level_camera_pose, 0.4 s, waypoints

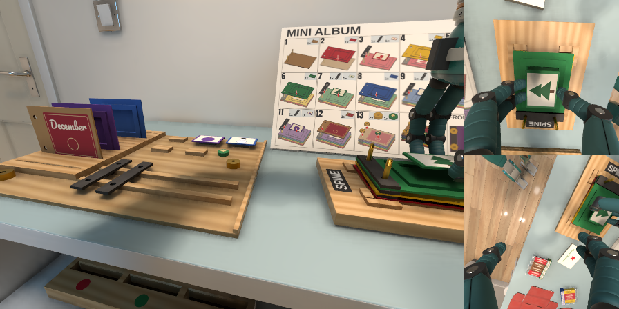R 327 -9 85, 0 100 0, -19 0 98, 114, tips 0 -66 145, 12 65 147, -12 65 147. L 262 97 244, 3 100 1, -26 1 -97, 46, tips 0 32 145, 12 -31 146, -12 -31 146. Base. Head 30 21. Camera 1020, 0 36 93, 100 0 0
R582498271500600500481500598114t500500500i500500500m500500500 L565524311503600501474501403046t500500500i500500500m500500500 B500500500 E500500

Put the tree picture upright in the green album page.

R582498271500600500481500598115 L566526311503600501474502403031t500496499i500504499m500504499
